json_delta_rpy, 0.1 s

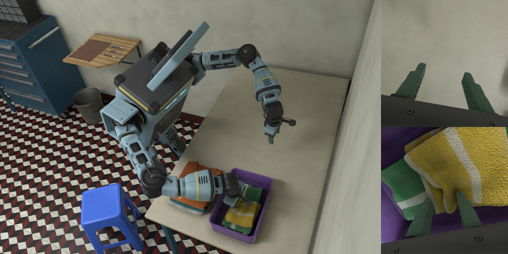R 596 -169 838, -1 24 -97, 3 -97 -24, 38. L 591 199 918, -1 15 -99, 3 -99 -15, 60. Base. Camera 1018 -822 2118, -49 51 -70, 80 59 -13

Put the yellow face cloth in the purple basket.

{"right": {"position": {"x": -0.3, "y": -2.1, "z": -0.1}, "rotation": {"roll": 1.9, "pitch": 0.1, "yaw": 0.0}, "grip": 0.28}}
